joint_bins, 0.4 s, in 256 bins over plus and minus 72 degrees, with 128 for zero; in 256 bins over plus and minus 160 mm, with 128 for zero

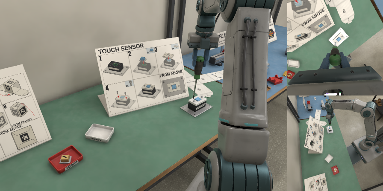R joints 59 29 5 81 -2 72 -2, 369 -457 239, -2 2 -100, -79 -61 0, 31. Torso joints 460. Base. Camera 29 373 636, 50 -67 -54, -79 -61 2

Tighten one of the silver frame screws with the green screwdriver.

137 127 142 130 119 126 53 59 128 128 128 128
